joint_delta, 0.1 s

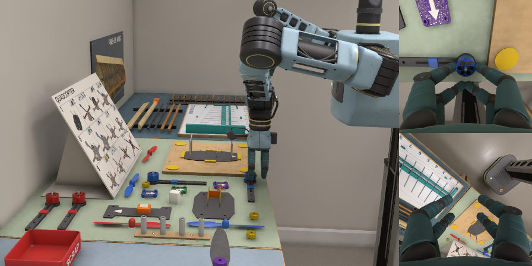R joints 121 98 -95 120 -80 115 70, 326 -424 254, 0 0 -100, -70 71 0, 42, tips 19 -29 131, 19 29 131, -19 29 131, -19 -29 131. L joints 107 19 -125 122 -91 57 10, 326 47 26, 0 0 -100, 4 -100 0, 25, tips 19 21 131, 19 -21 131, -19 -6 127, -19 5 127. Torso joints 722. Base. Camera 337 1440 509, 11 -96 -26, -99 -12 2

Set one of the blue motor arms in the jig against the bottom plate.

R500501500501500500500501t500499501i500500500m500500500r500500500 L533521530520543527483485t500484495i500525490m500509494r500490495
